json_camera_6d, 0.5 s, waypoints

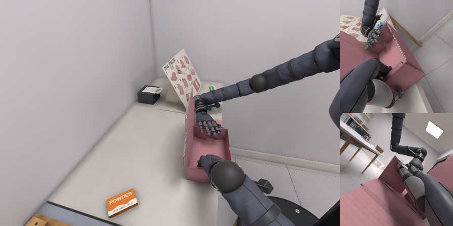R 190 121 784, 5 100 -8, 9 -8 -99, 29, tips 55 104 74, 27 144 96, 4 153 102, -18 145 97, -41 121 86. L 140 229 569, -13 75 65, -21 62 -76, 5, tips 15 -39 123, 21 -59 124, 4 -59 125, -13 -60 121, -27 -61 109. Base. Camera 543, -4 -83 -56
{"right": {"position": [0.190, 0.121, 0.784], "rotation": [0.995, -0.044, 0.090, 0.086, -0.084, -0.993], "gripper": 0.029, "thumb": [0.055, 0.104, 0.074], "index": [0.027, 0.144, 0.096], "middle": [0.004, 0.153, 0.102], "ring": [-0.018, 0.145, 0.097], "little": [-0.041, 0.121, 0.086]}, "left": {"position": [0.140, 0.229, 0.569], "rotation": [0.970, 0.229, -0.078, -0.207, 0.619, -0.757], "gripper": 0.005, "thumb": [0.015, -0.039, 0.123], "index": [0.021, -0.059, 0.124], "middle": [0.004, -0.059, 0.125], "ring": [-0.013, -0.060, 0.121], "little": [-0.027, -0.061, 0.109]}, "base": [0.000, 0.000, 0.000]}

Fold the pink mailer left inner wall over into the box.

{"right": {"position": [0.192, 0.129, 0.789], "rotation": [0.995, -0.067, 0.071, 0.066, -0.072, -0.995], "gripper": 0.029, "thumb": [0.055, 0.104, 0.075], "index": [0.028, 0.142, 0.099], "middle": [0.004, 0.153, 0.102], "ring": [-0.018, 0.145, 0.097], "little": [-0.041, 0.118, 0.089]}, "left": {"position": [0.140, 0.235, 0.574], "rotation": [0.972, 0.219, -0.087, -0.207, 0.615, -0.761], "gripper": 0.000, "thumb": [0.016, -0.047, 0.121], "index": [0.021, -0.057, 0.124], "middle": [0.004, -0.055, 0.123], "ring": [-0.013, -0.060, 0.121], "little": [-0.027, -0.060, 0.109]}, "base": [0.000, 0.000, -0.001]}
